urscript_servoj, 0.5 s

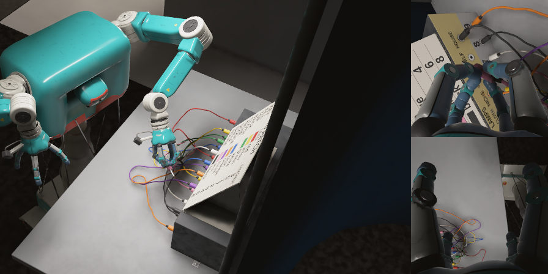R joints 90 107 -57 137 117 -91 -80, 293 -348 300, 18 1 -98, -69 71 -11, 126, tips 0 -73 123, 73 0 123, 0 73 123, -73 0 123. L joints 113 34 -101 103 64 -50 130, 519 -19 205, 60 -28 -75, -78 -43 -47, 8, tips 0 15 122, 5 0 116, 0 -6 117, -17 0 122. Torso joints 466. Base. Camera 1134 -841 1513, -34 57 -74, 77 63 13
servoj([1.5633, 1.8645, -0.9907, 2.3967, 2.0430, -1.5817, -1.3973]) # right
rq_move(0) # right
set_thumb([0.000, -0.073, 0.123]) # right
set_index([0.073, 0.000, 0.123]) # right
set_middle([0.000, 0.073, 0.123]) # right
set_ring([-0.073, 0.000, 0.123]) # right
servoj([1.9647, 0.5862, -1.7587, 1.8015, 1.1223, -0.8790, 2.2747]) # left
rq_move(238) # left
set_thumb([0.000, 0.015, 0.122]) # left
set_index([0.005, 0.000, 0.116]) # left
set_middle([0.000, -0.006, 0.117]) # left
set_ring([-0.017, 0.000, 0.122]) # left
set_torso([0.466])
set_base([0.000, 0.000, 0.0000])

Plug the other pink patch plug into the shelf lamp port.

servoj([1.5598, 1.8658, -0.9931, 2.3991, 2.0394, -1.5765, -1.3982]) # right
set_index([0.072, 0.000, 0.123]) # right
servoj([1.9412, 0.2352, -1.7741, 1.4082, 1.2117, -1.2340, 2.6549]) # left
rq_move(255) # left
set_thumb([0.000, 0.001, 0.113]) # left
set_index([-0.004, 0.000, 0.110]) # left
set_middle([0.000, 0.004, 0.110]) # left
set_ring([0.004, 0.003, 0.109]) # left
set_torso([0.468])
